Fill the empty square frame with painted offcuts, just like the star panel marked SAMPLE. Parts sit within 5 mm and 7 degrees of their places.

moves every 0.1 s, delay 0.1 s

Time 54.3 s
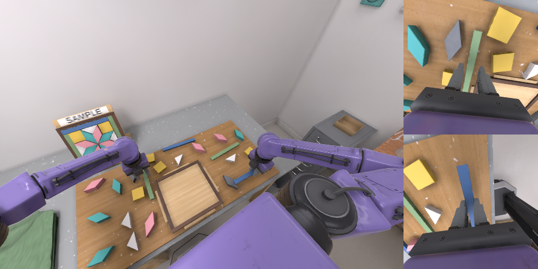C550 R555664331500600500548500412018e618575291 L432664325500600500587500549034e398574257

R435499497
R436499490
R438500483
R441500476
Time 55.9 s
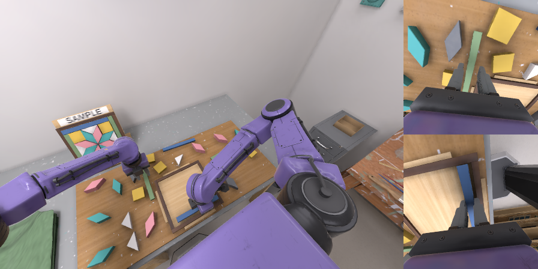C550 R499668292500600501548501412018e561583340 L432665325500600500587500549034e398574257

hold
hold
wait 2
R500500500499499500500
R501500500 L500501500
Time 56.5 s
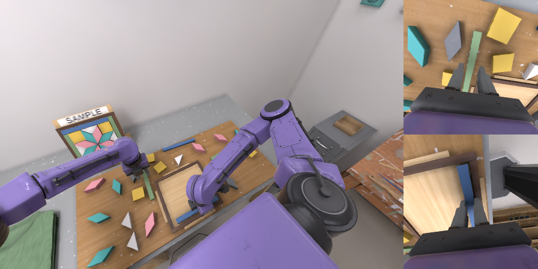C550 R499668292500600501548501412018e561583340 L432665325500600500587500549034e398574257

R501501500 L500505500500501500500e499506498
R501503500 L500510499
R500506500e501506499 L500515499
R500507499 L500516500
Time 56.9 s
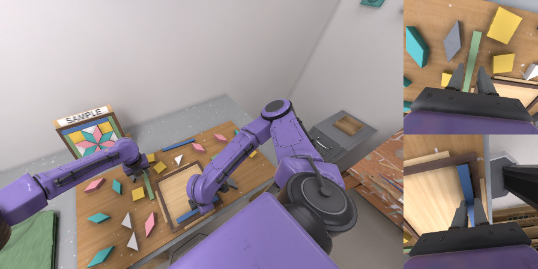C550 R499669292500600500549500413018e561584340 L432666325500600500588500548034e398576257

R502506499 L500515500
R503504499 L501512500
R504503499 L500509500
L500506500
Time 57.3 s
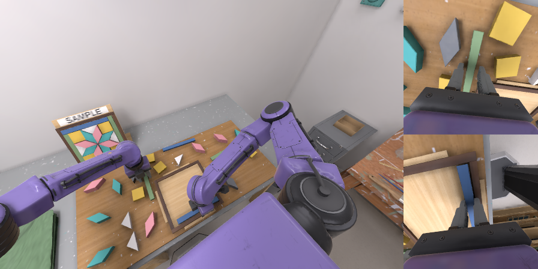C550 R500671292500600500549500413018e562585339 L432671325500600500588500548034e399579257

hold
hold
hold
R501500500500500500510 L500500499500500500466
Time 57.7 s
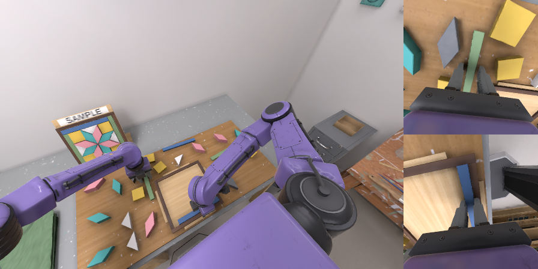C550 R500671292500600500549500413018e562585339 L432673325500600500588500548034e400580257

R501500500500500500509
hold
hold
R499496501 L504496497
R498489504 L510490491
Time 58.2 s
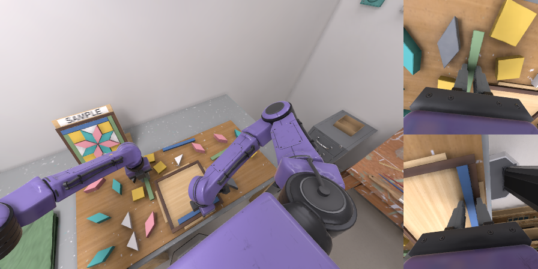C550 R500671292500600500549500413028e563585339 L432673325500600500588500548018e399580257

R494482514 L521483482
R489476531500501500500 L533478471e494479497
R484478546500502500506 L543481463e496481498
R481484555500502500500e510486499 L547489459e499484501
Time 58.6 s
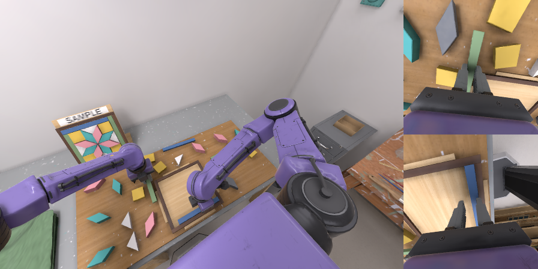C550 R498665298500600500549500413027e566579340 L440667318500600501588500548018e397573256

R480492559500502500500e505490500 L547497459499499500500e504489505
R479498561e499496501 L545502460e508492508
R478499562500502500500e494497502 L538504466e509496508
R478500562500502500500e490500502 L528504475
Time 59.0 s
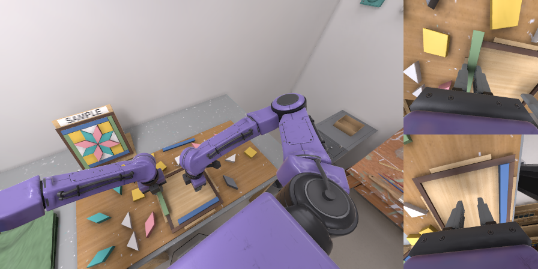C550 R491662318500600499547499412033e566577340 L455666305500600500587500549018e399570258

R478499561501502500500e487500503 L516503485
R479500561501502500500e485502503 L508502493
R479500561501502500500
R479500561500502500500
